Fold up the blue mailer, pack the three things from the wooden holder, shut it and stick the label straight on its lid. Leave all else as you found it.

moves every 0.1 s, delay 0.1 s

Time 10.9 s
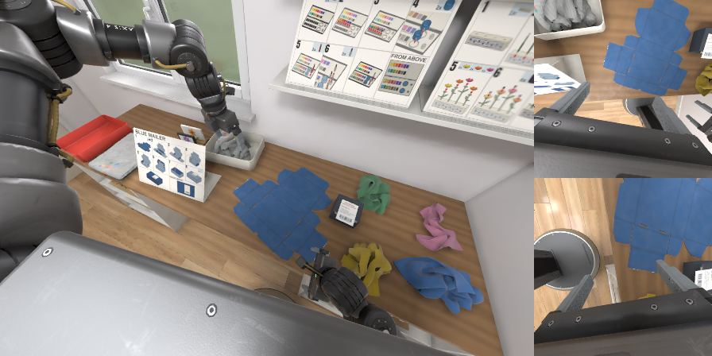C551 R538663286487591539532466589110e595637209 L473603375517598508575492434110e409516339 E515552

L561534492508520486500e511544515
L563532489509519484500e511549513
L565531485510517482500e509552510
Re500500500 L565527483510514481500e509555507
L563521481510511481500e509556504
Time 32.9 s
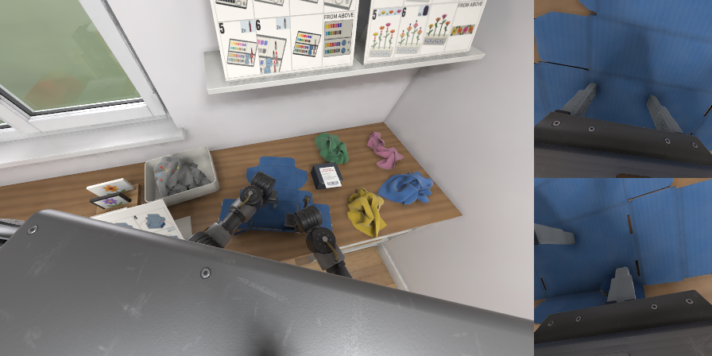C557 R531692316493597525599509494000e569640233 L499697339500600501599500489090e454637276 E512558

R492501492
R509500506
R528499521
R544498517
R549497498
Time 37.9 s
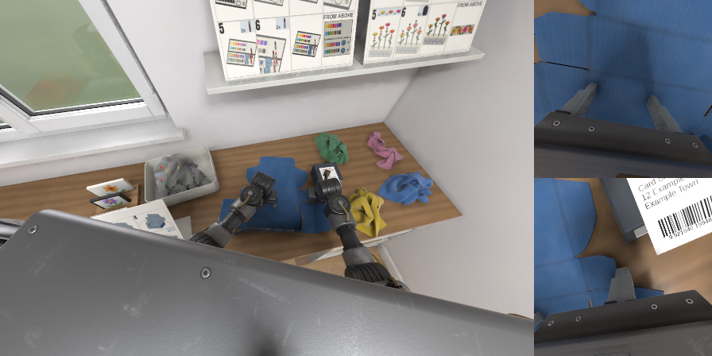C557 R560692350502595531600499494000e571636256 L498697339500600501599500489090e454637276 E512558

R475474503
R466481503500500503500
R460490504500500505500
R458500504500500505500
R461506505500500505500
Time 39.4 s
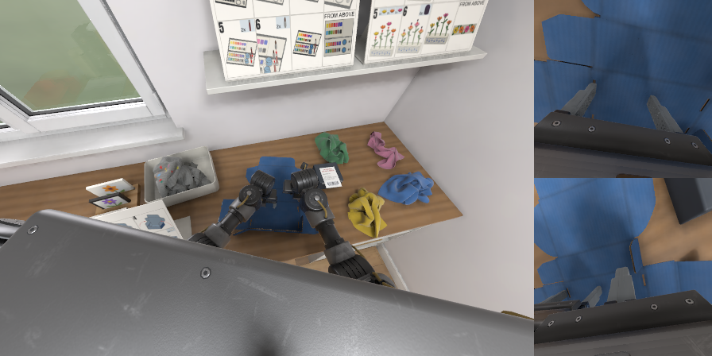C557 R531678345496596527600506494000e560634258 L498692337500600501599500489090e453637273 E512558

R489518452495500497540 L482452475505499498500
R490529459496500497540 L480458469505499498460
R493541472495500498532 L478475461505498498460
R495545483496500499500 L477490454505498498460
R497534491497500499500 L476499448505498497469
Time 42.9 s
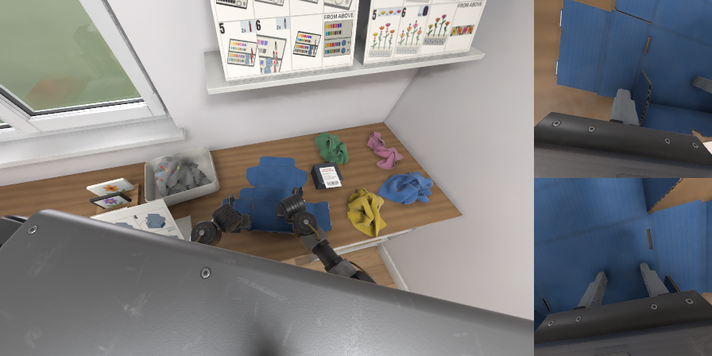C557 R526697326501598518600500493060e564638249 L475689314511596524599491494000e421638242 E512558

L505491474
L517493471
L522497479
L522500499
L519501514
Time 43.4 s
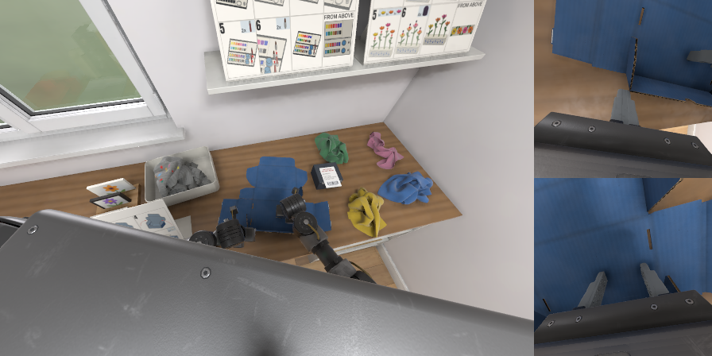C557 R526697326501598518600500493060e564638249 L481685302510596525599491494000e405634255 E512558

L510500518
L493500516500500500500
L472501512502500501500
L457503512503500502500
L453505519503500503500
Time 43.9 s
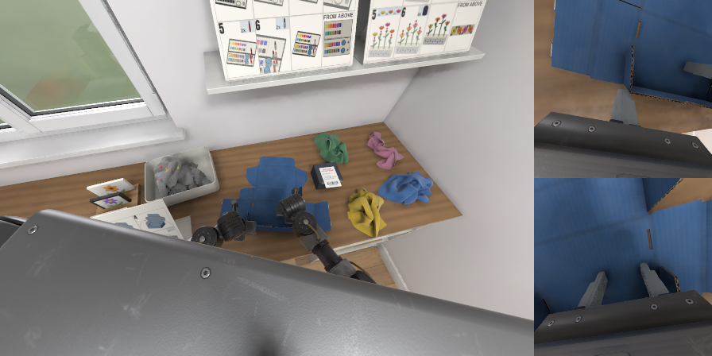C557 R526697326501598518600500493060e563638249 L477686309509596525600492494000e411636251 E512558

L458507527503499502500
L462508532503499502500
L462509535503500503500e520504491
L462509535503500503500e512504504
L461509537504500503500e507504511
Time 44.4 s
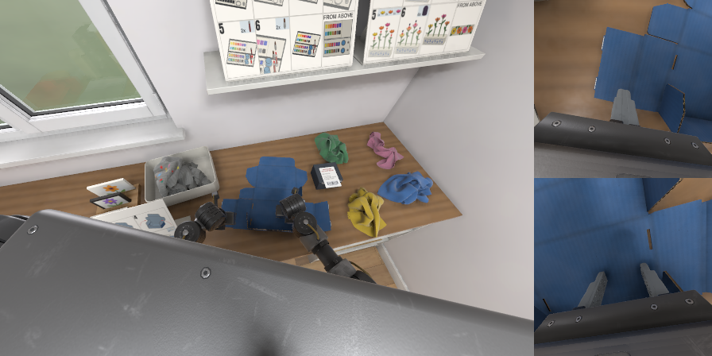C557 R525697326501598518600500493060e563638249 L457689322505595530600497494000e417636237 E512558

L462510535503500502500e505504513
L470512529503500502500e496502516
L486515517e487499513
L499516506
L505510501
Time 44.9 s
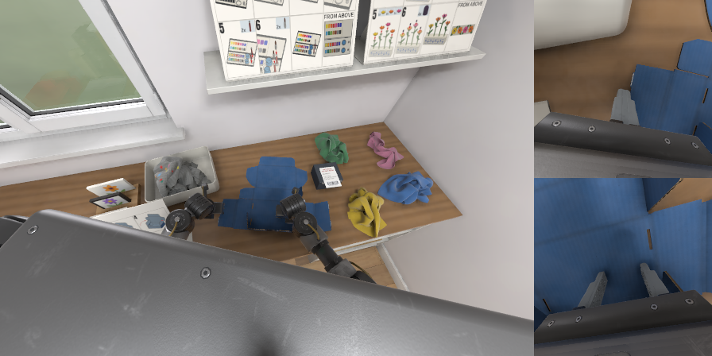C557 R526697326501598518600500493060e564638249 L444695334502594534600500494000e418637243 E512558

L506504500
L507501500
L506499500
L506496500
L506490500
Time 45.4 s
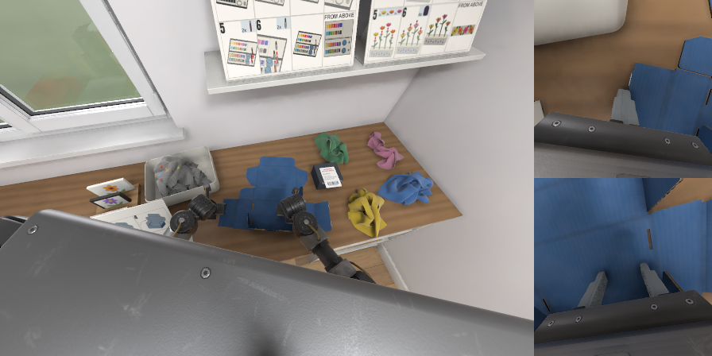C557 R526697326501598518600500493060e564638249 L445697334501594535600501494000e415636245 E512558

L508484500
L512479500
L518477499
L525479499
L533484499
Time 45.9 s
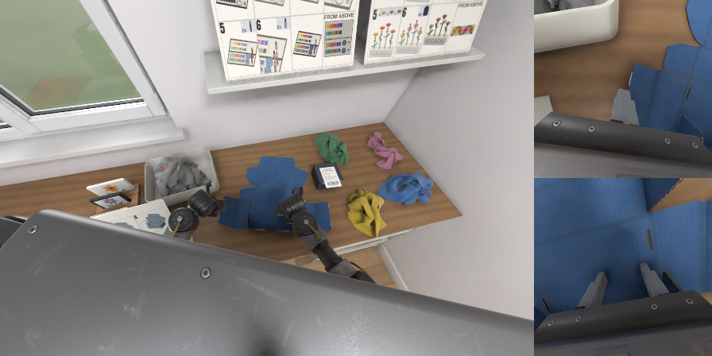C557 R526697326501598518600500493060e564638249 L449687334501594535600501494000e421638244 E512558

L538492499
L537498501
L526499508
L504494524499500500500
L491492540498500499500
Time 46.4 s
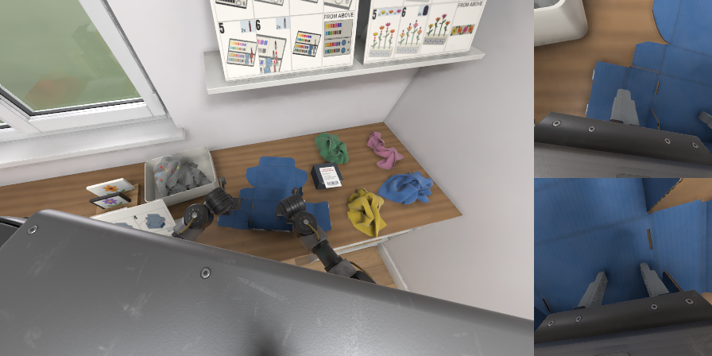C557 R526697326501598518600500493060e564638249 L464683335502594535600500494000e416637254 E512558

L494498550
L503512548498500500500
L506532534498500501500
L503538516
L500524505
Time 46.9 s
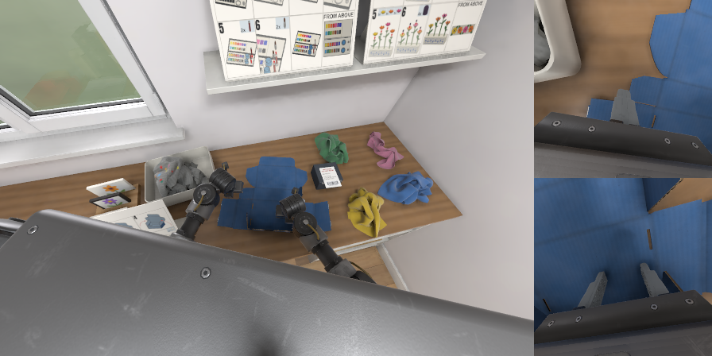C557 R526697325501598517600500493060e563638249 L463689354502595531600500494000e430639267 E512558

L500508501
hold
hold
hold
hold
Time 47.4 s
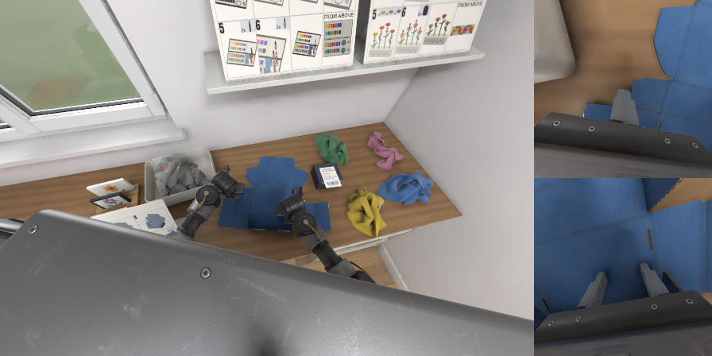C557 R526697326501598518600500493060e563638249 L463693355502595531600500494000e428638269 E512558

L500501502
L500502502
hold
hold
hold
L488496488
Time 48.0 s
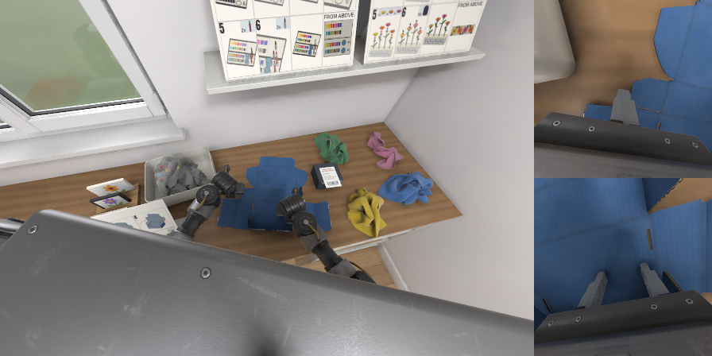C557 R526697326501598518600500493060e564638249 L463693355502595531600500494000e428638269 E512558

L476493473
L468494465501500500500
L466499466
L465504468501500500500
L467508471501500500500e489495462
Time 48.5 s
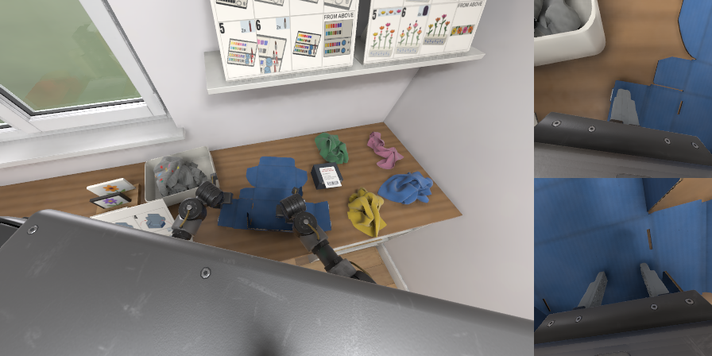C557 R526697326501598518600500493060e564638249 L450691342502595533600500494000e425639254 E512558

L480513482
L495516493
L505512500
L509504501
L510494501
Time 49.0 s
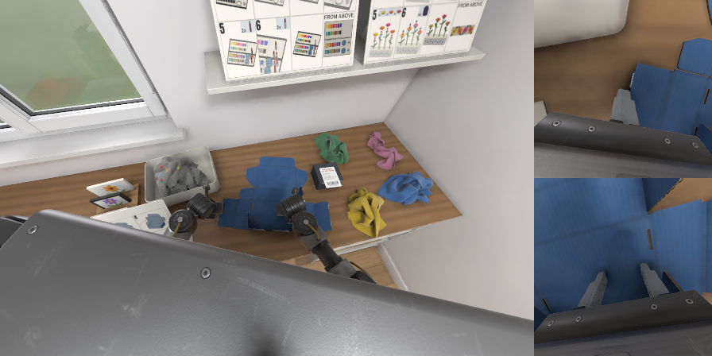C557 R526697325501598518600500493060e564638249 L445696335502594534600500494000e419637244 E512558

L512486500
L518481500500500499500
L524481500
L532483499
L538487499
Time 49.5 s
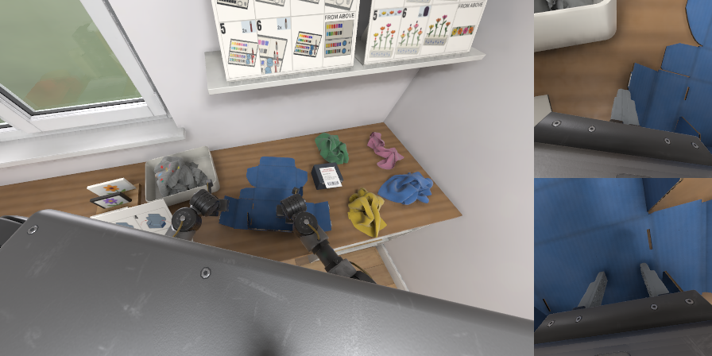C557 R527697326501598518600500493060e564638249 L450687335500594534600501495000e421638245 E512558

R500511499 L543494499
L535498504
L513494519
L493491535499500499500
L491495548498500499500
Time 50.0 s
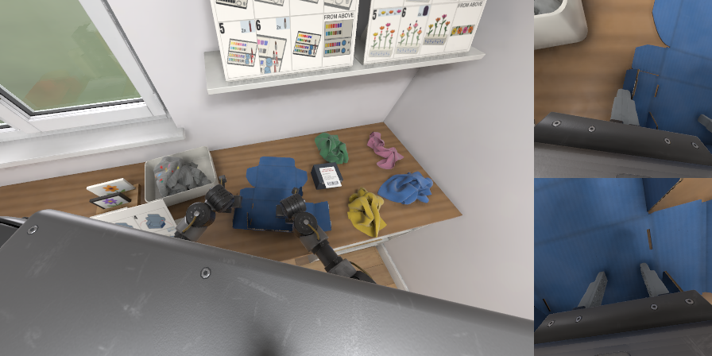C557 R526697326501598518600500493060e564638249 L463682338501594534600500494000e419638255 E512558

L500504552498500500500
L506524541498500500500
L505539523498500500500
L502532508
hold
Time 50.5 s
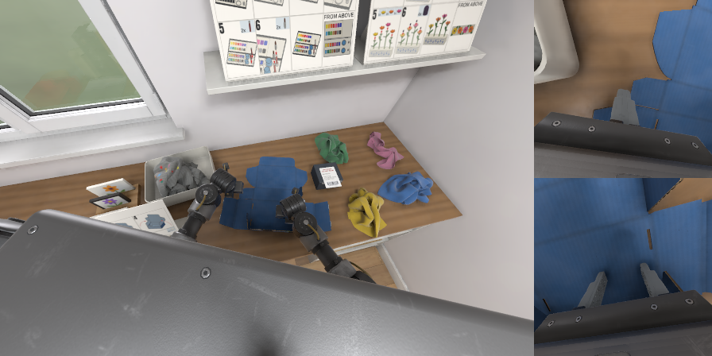C557 R526697325501598518600500493060e564638249 L463692355502595530600500494000e431639267 E512558

hold
hold
hold
L500502501
L501503501
L503510500
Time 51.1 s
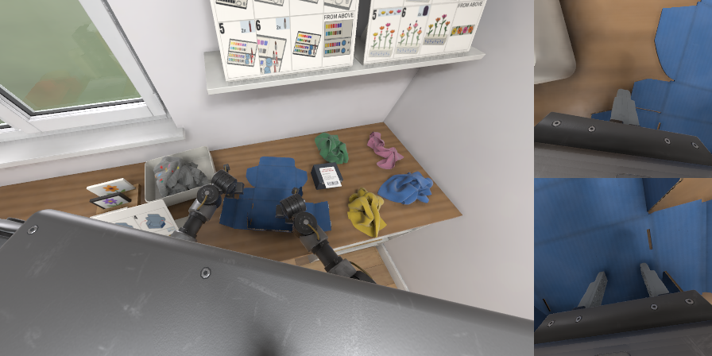C557 R526697326501598518600500493060e564638249 L463693356502595530600500494000e431639269 E512558

L504516501
L505514501
L506507501501500500500
L507502500
L507501500
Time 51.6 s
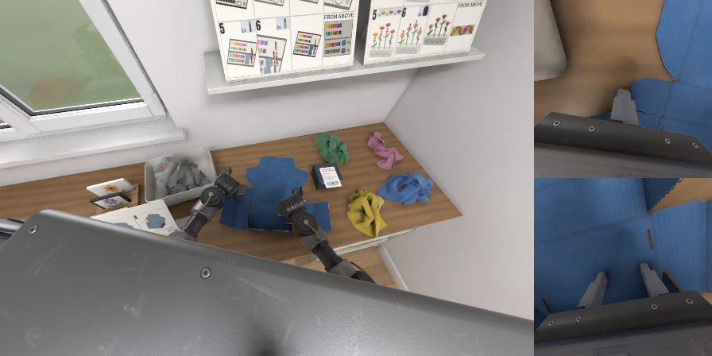C557 R526697326501598518600500493060e564638249 L465697356502595531600500494000e429638270 E512558

L506498501
L506493501
L507484501
L510477501
L518473500
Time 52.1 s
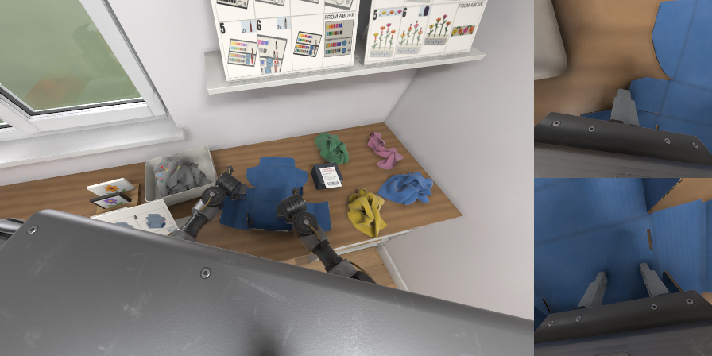C557 R526697326501598518600500493060e564638249 L466694355501595531600501495000e429638270 E512558

L526474500
L535480499499501497500
L541490499499501495500
L543500499499500494500
L539506500500500495500
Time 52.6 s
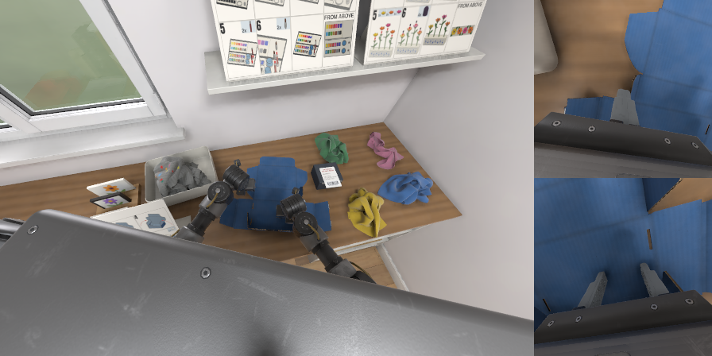C557 R526697326501598518600500493060e564638249 L479683355504595530600498494000e436638273 E512558

L535515499500500496500
L528524499500500497500
L515531500
L505530501499499498540
L500505500498491496540
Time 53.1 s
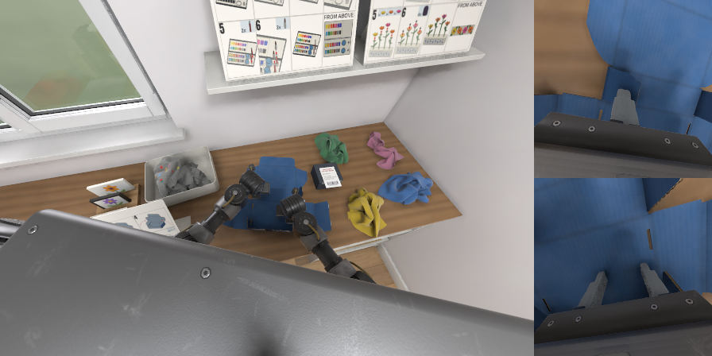C557 R526697326501598518600500493060e564638249 L494691354509595530600492494000e441638276 E512558

L501478499496482494540
L502466499493471491540
L502468500491463490540
L501471500490459489540
L497472501490458490540
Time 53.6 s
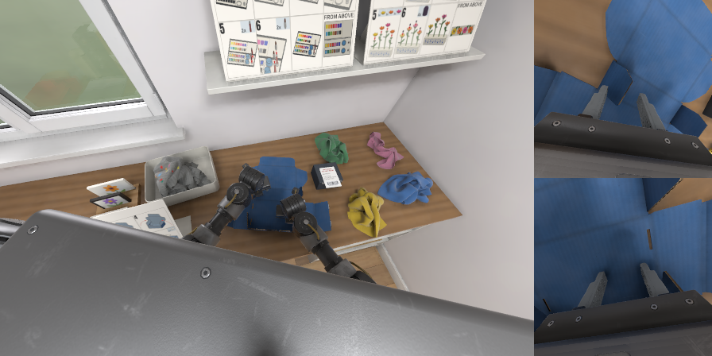C557 R526697326501598518600500493060e564638249 L494684353510596526593481531059e447638274 E512558

L487482503490458490534
L479494504491459491500
L477508504490459492500
R500511499 L480518503490460493500
L488531503492468495500
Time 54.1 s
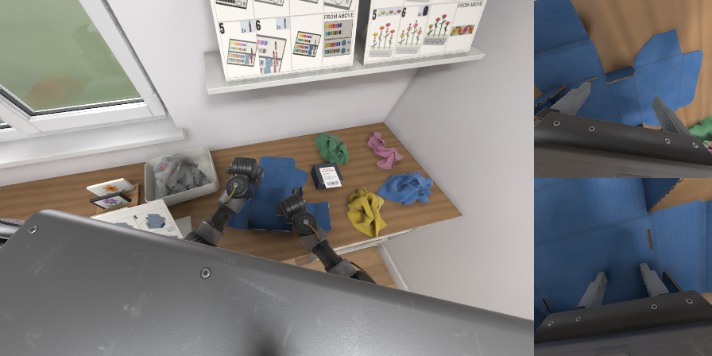C557 R526697326501598518600500493060e564638249 L488677354511598518544479587108e450637276 E512558

L493539502495477497500
L498535499497488499500
L499524495
L499507491499500501500
L499493487497501501500
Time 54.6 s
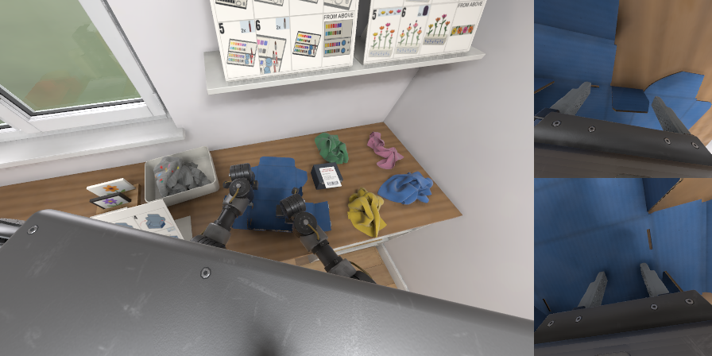C557 R526697326501598518600500493060e563638249 L484692353511599513509486599108e457637273 E512558

L498480482494501501500
L498474477491501500500e481503501
L498475471489502500500e483503498
L498479466489502501500
R501511500500500500500 L498489465491501501500
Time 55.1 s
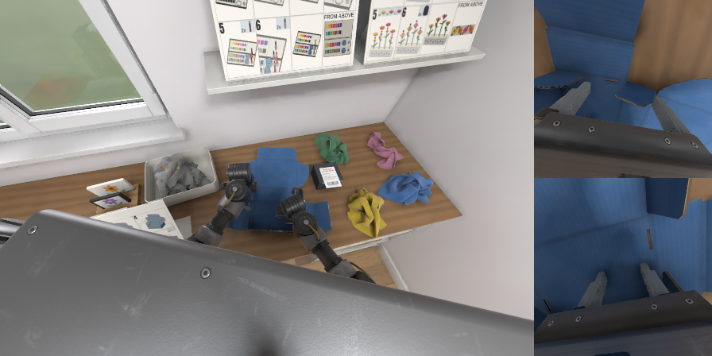C557 R526697325501598517600500494060e564638249 L484682343511599503510496599109e449638272 E512558

L498499466
L499507475498500500500
L499511486502500500496
L499512494
L499511498499500500476
